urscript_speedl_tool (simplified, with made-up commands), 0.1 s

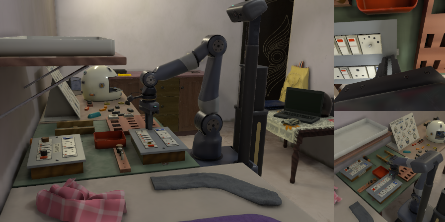R -76 417 1341, 0 100 0, -50 0 86, 14. Base. Camera 462, 0 25 97, 100 -1 0

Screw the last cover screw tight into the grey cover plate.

speedl(in_tool([0.003, -0.005, 0.000, 0.00, 0.00, -0.42]), a=5)
rq_move(201)
set_base([0.000, 0.000, 0.00])
